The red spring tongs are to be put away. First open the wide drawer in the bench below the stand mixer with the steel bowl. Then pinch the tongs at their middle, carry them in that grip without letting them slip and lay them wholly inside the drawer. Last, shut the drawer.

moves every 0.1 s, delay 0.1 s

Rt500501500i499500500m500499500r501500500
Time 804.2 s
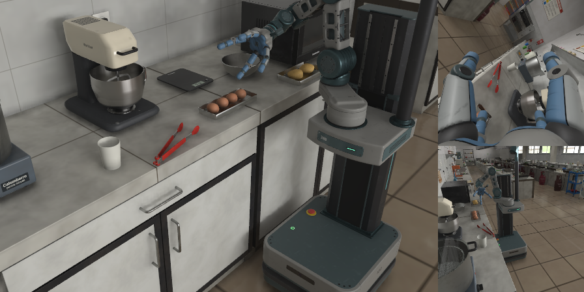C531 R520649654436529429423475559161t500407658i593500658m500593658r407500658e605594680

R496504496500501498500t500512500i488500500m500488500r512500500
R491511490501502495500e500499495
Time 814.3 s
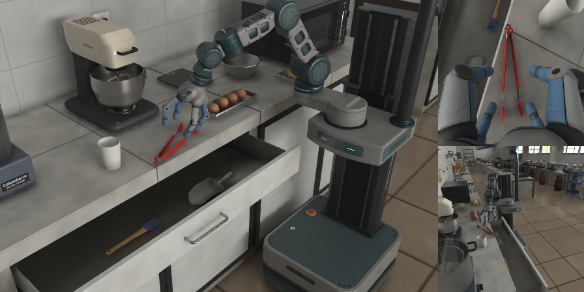C531 R468690602462592492463492592098t500441658i559500658m500559658r441500657e552605639

R490510498499499488500
R488513498499500485500
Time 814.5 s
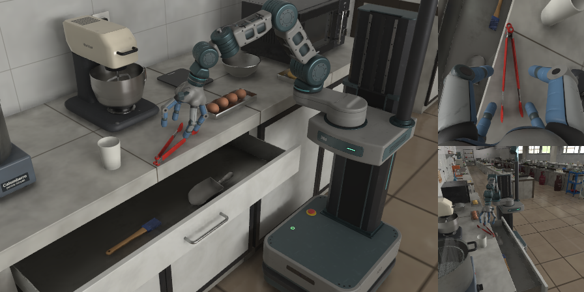C531 R467692602470595492461495592098t500441658i559500658m500559658r441500657e546608637

R487515498499500483500
R488516498499499484500t500501500i499500500m500499500r501500500
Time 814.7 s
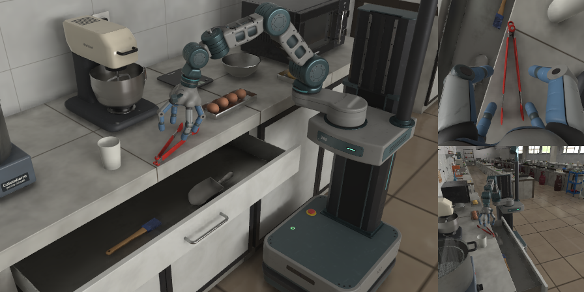C531 R465694602478597492461499592098t500441658i559500658m500559658r441500657e542610636

R491518500499499489500t500505499i492500499m500492499r508500499
R495520501499500494500t500505500i495500500m500495500r505500500
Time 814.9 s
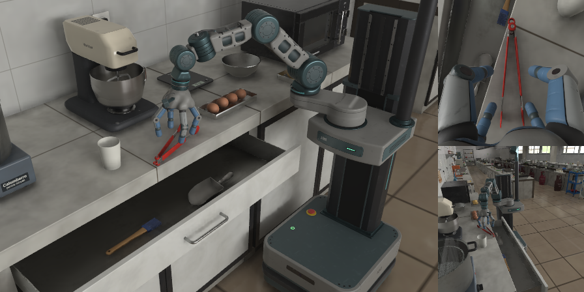C531 R463697601490599491461504592098t500441658i559500658m500558658r441500657e534616633

R498518500t500505500i495500500m500495500r505500500
R499514499t500505500i495500500m500495500r505500500e496509501
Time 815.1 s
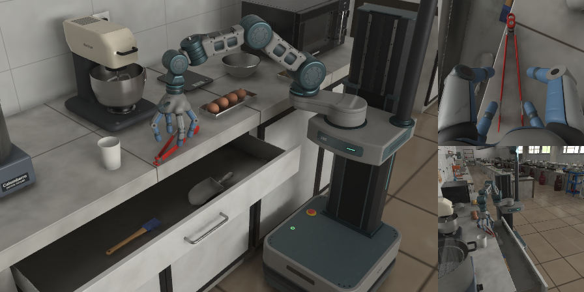C531 R461701601496599491461507592090t500445657i554500657m500554657r446500657e530619633

R500508500500500500500t500505500i495500500m500495500r505500500
Rt500505500i495500500m500495500r505500500
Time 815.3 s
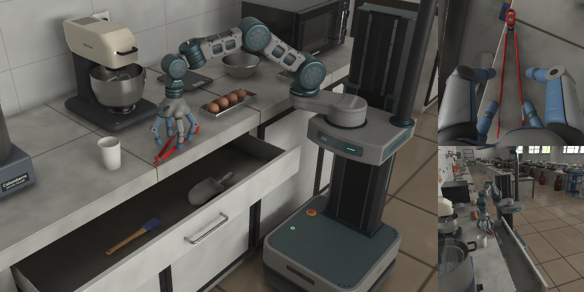C531 R461705601496599490461507592085t500448657i552500657m500552658r448500657e529621633

Rt500505500i495500500m500495500r500500501
Rt500505500i495500500m500499500r499500500
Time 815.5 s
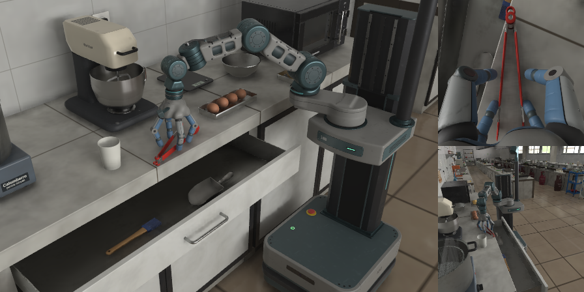C531 R461705601496599490461507592079t500451657i549500657m500549658r450500657e529622633

Rt500505500i495500500m500501500
Rt500505500i495500500m500501500
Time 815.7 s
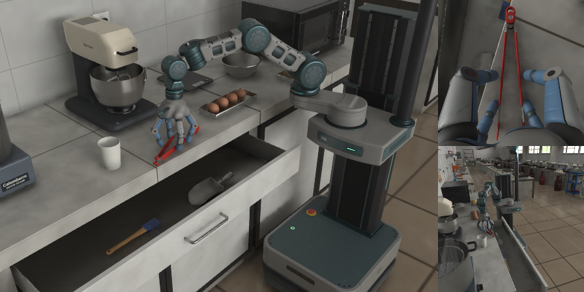C531 R461705601496599490461507592076t500454657i546500658m500548658r450500658e529622633

Rt500505500i495500500
Rt500505500i495500500
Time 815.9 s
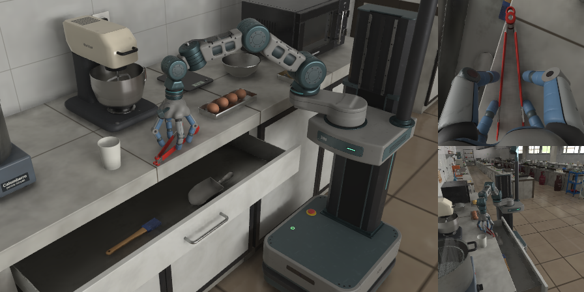C531 R461705601496599490461507592073t500457657i544500658m500549658r449500657e529622633

Rt500505500i495500500
Rt500499500i495500500
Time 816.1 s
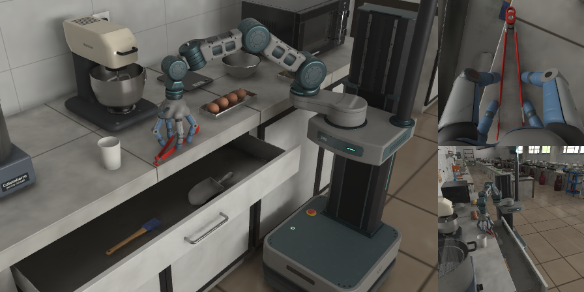C531 R461705601496599490461507592070t500460657i541500658m500549658r449500657e529622633

Rt500501500i498500500m500497500r502500500
Rt500513496i482500494m500479495r520500496
Rt500525490i466500484m500463487r537500488
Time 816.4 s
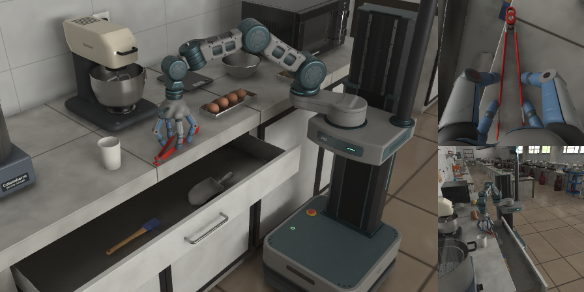C531 R461705601496599490461507592070t500460658i539500658m500549658r449500657e529622633

Rt500529486i458500476m500458481r543500481
R500500500t500519491i470500483m500472486r528500487
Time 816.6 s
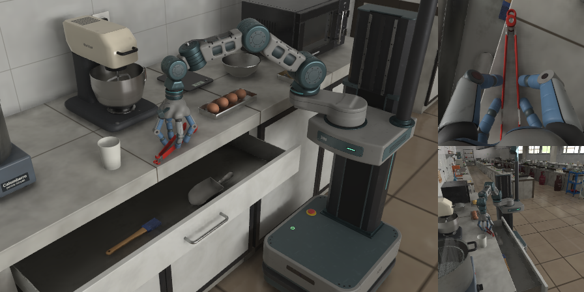C531 R461705601496599490461507592041t500472654i527500654m500532654r466500654e529622633

Rt500516494i476500488m500483492r519500491
Rr516500493
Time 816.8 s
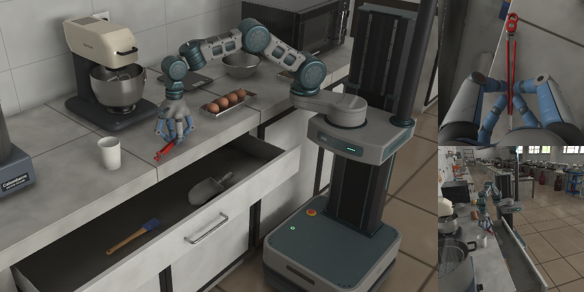C531 R461705601496599490461507592016t500481650i516500649m500516647r480500648e529622633

hold
Rt500516492i476499485m500484490
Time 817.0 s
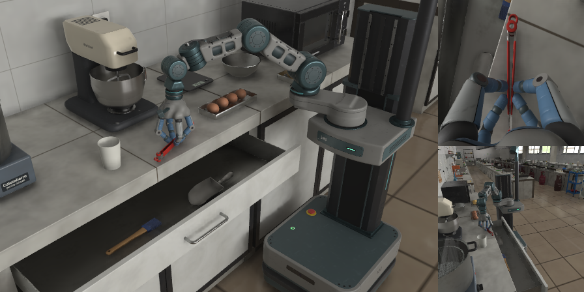C531 R461706601496599490461507592016t500481652i516500651m500516648r480500650e529622633

R500498500i476499485m501483489r517499491
R500492500
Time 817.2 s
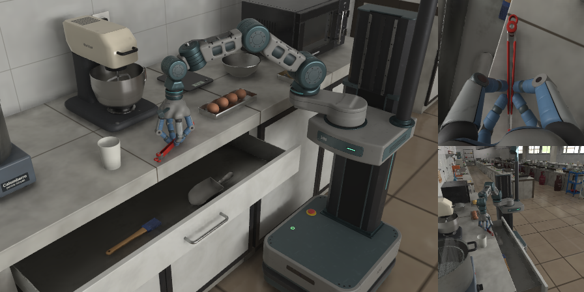C531 R461706601496599490461507592016t500481652i516500652m500516649r480500650e529622633

R500485500i476499485m501482488r517499491
R500478500i476499485m501482488r517499491
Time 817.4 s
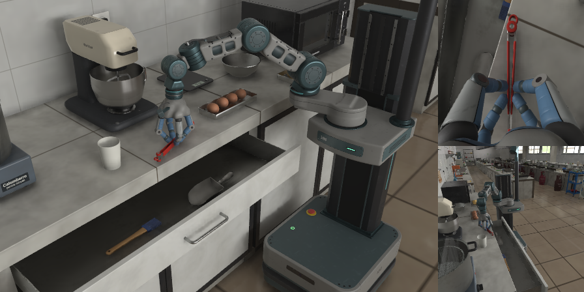C531 R461704601496599490461507592016t500481652i516500652m500516649r480500651e529621633

R500474500i476498485m501482487r517499491
R500477499t500515492i476498485m501481487r517498491
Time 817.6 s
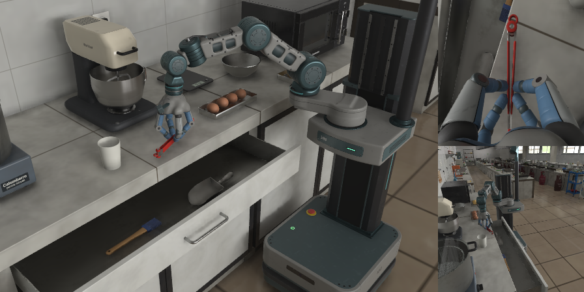C531 R461700601496599490461507592015t500481652i516500652m500515649r480500651e529620633

R500484499i477498485m501481486r516498490
R500492500i477498486m501481486r516498491
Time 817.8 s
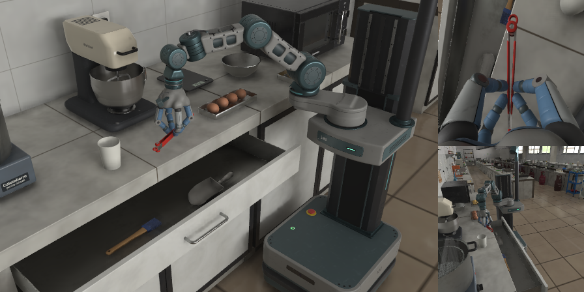C531 R461695601496599490461507592015t500481652i516500652m500515649r480500651e530618633

Ri477498486m502480485r516498490
Ri477498486m502480485r516498491
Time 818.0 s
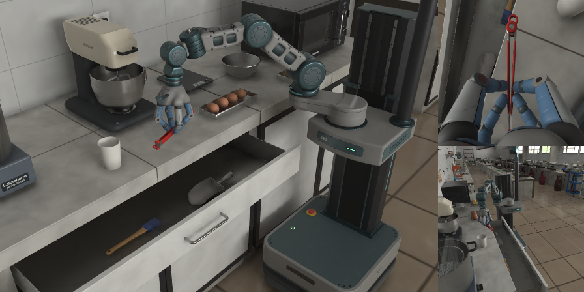C531 R461693601496599490461507592015t500481653i516500652m500515649r480500651e530618633

Ri477498486m502480485r516498491
R501499499i477497486m502480484r516498490
R504498494499503502500i477497486m502479484r516497491
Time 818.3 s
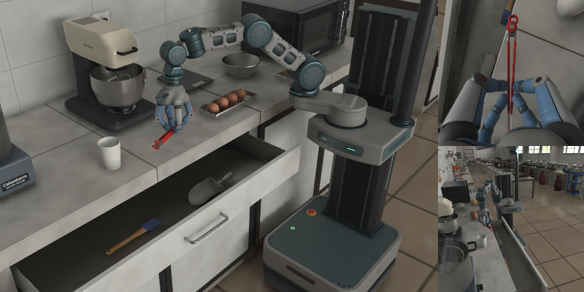C531 R461693601496599490461507592015t500481653i516500652m500515648r480500651e530618633

R508498487498506504500i477497486m502479484r516497491
R513496480497510506500i477497486m502479483r516497491
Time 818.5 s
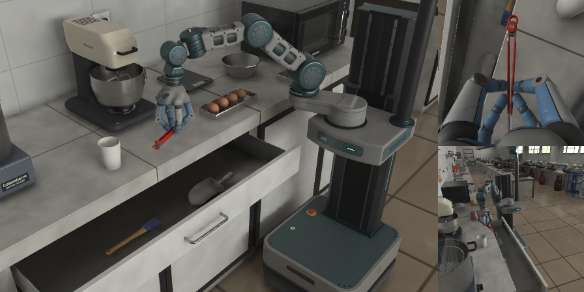C531 R462693600495599490462508592015t500481653i516500652m500515648r480500651e531617633

R516496474495513508500i477497486m502479483r516497491
R518496470495514509500i478497487m502479483r516497491
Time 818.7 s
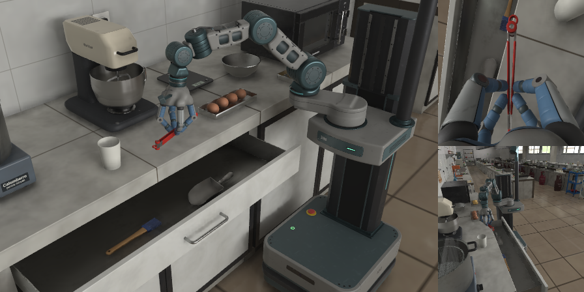C531 R464692596490599488468508595015t500481653i516500652m500515648r480500651e535614632

R518496469495514509500i478497487m502479483r516497491
R516497467495515509500i478497487m502479482r516497491e524492493
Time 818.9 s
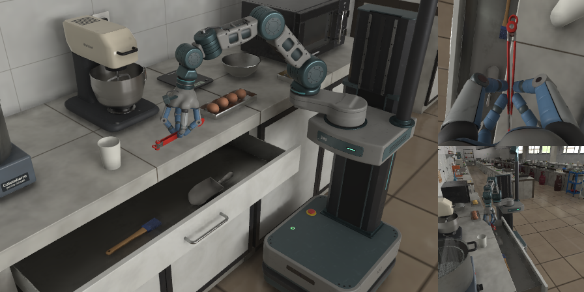C531 R468691590482597486478510597015t500481653i516500652m500515648r480500651e541610632

R515499466494515509500i478496487m502478482r515497491e520496491
R514502464495513507500i478496487m502478482r515496491e514497484
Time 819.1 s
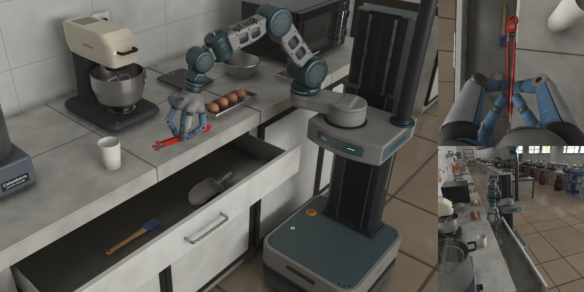C531 R471691583474595484488513598015t500481653i516500652m500515648r480500651e546608630

R511505460496512503500i478496487m502478482r515496491
R503513456496510498500i478496487m502478481r515496491
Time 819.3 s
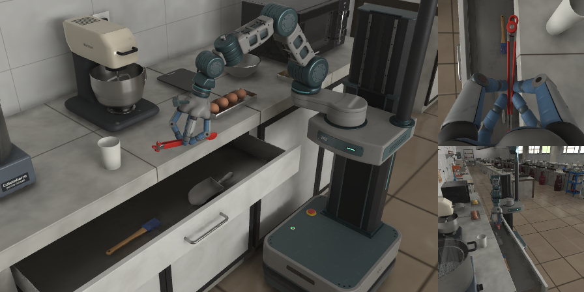C531 R474691575467593483497517599015t500481653i516500652m500515648r480500651e550607627

R496521456496507493500i478496487m503478481r515496491
R489531462497506491500i478496487m503478481r515496492
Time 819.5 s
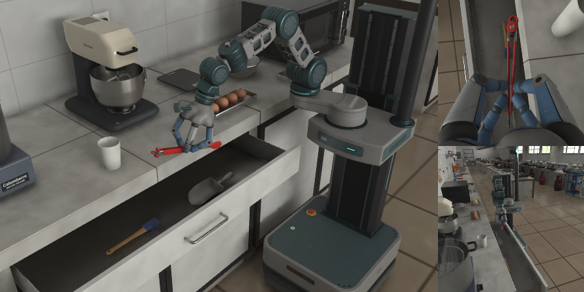C531 R475693566467593483505520598015t500481653i516500652m500515648r480500651e548609621

R485538469497506491500i478496487m503478481r515496492
R487544477500504492500i478496487m503478481r515496492
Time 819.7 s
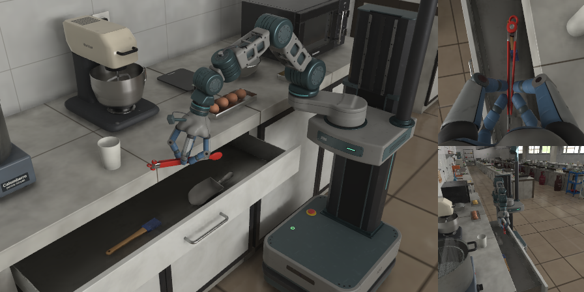C531 R473700557472594483511521597015t500481653i516500652m500515648r480500651e542614613

R490548485502502492500i478496487m503478481r515496492
R494551491504501493500i478495488m503478481r515495492e478537478
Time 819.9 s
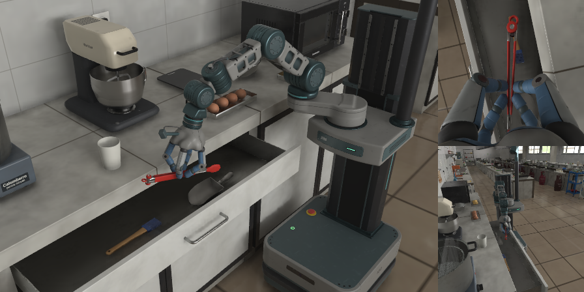C531 R470709552478596483516521597015t500481653i516500652m500515647r480500651e536621607

R497553497506500494500t501516492i478495488m503478481r515495492
R499553500506499494500t501516492i478495487m503478481r515495492
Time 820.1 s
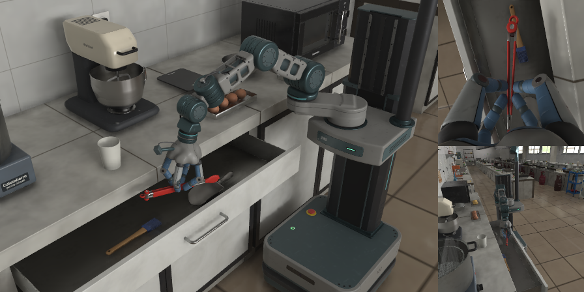C531 R469723550484598488518515597015t500481653i516500652m500515647r480500651e529633599

R500551500505499494500t501516492i478495487m502478481r515495492
R500544500503500496500i478495487m502479482r515495492
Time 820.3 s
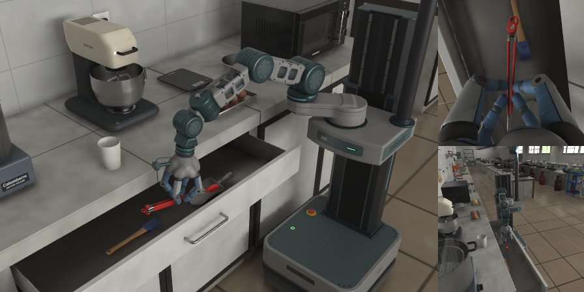C531 R469732550488599491518511598015t500481653i516500653m500514647r480500651e528637597

R500536500t501512494i483497491m502483487r511497494
R500525500t500504498i494499497m501494496r504499498
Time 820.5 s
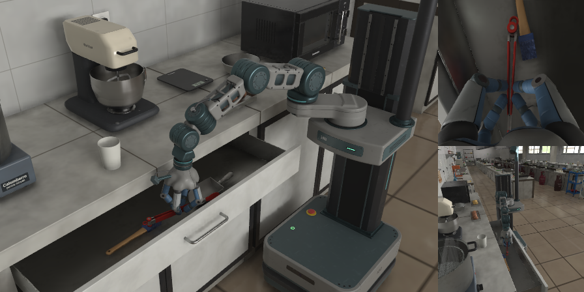C531 R469742550492599494519508598015t500481653i516500653m500514647r480500651e525644594

R500516501t500499500i501500500m500501500r499500500
R500507501t500497500i503500500m500503500r497500500
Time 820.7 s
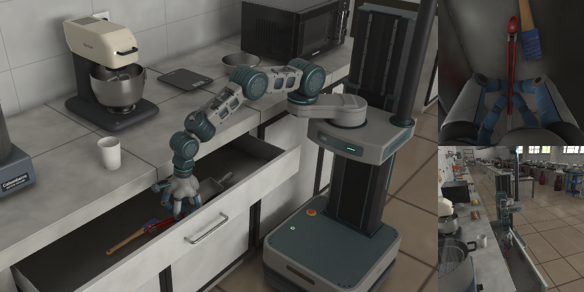C531 R469748550492599494519507598016t500481653i517500653m500515648r480500651e524648592

R500502500t500495500i505500500m500504500r495500500
Rt500478502i525500502m500525506r478500504
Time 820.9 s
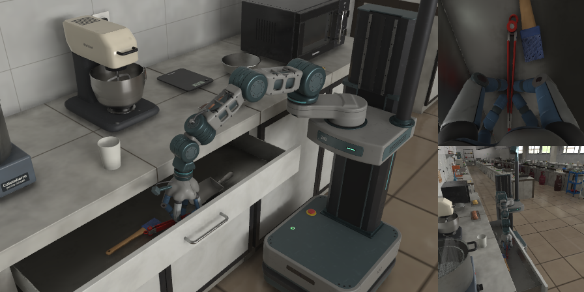C531 R469750550492599494519508598020t500478654i519500653m500517648r478500652e524649592

Rt500467502i537500503m500539508r465500505
R501500500501500500500t500467501i533500502m500543506r463500503
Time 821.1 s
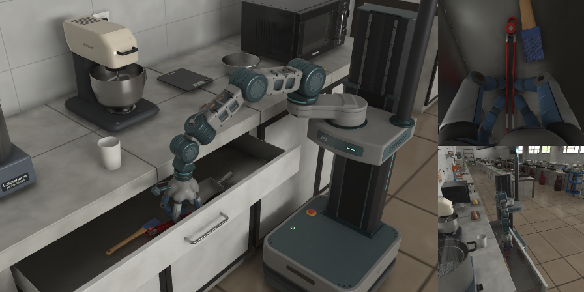C531 R469750550491599494519508598035t500471655i526500654m500525650r471500653e524649592

Rt500488501i514500501m500535502r471500500
Rt500501501i502500501m500508501r494500500
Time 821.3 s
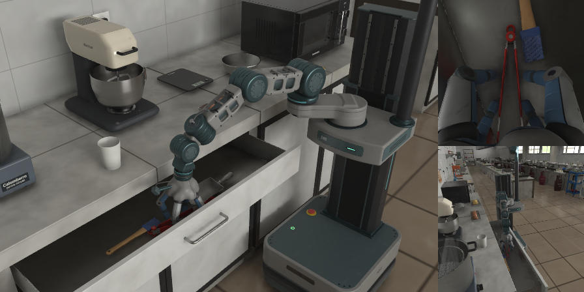C531 R469750550491599494519507598087t500446656i550500656m500552656r446500657e524649592

Rt500506501i497500501m500491501r509500501
Rm500485501r513500501
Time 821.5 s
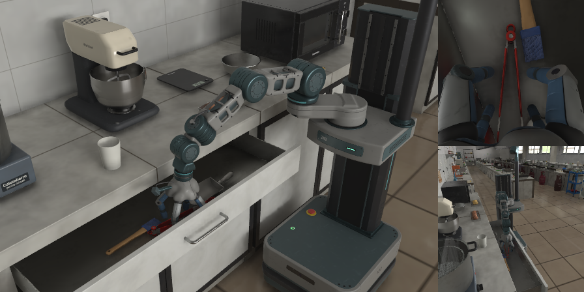C531 R469750550491599495519507598103t500445657i554500657m500567657r434500656e524649592

R500498500
R500490500r505500500e502497504
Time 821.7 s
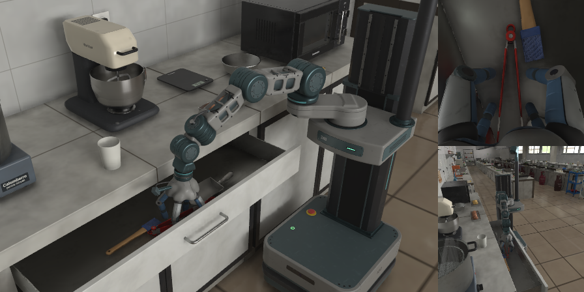C531 R469750550491599495519507598088t500448657i552500657m500555657r445500657e524649592

R500478500
R500464500
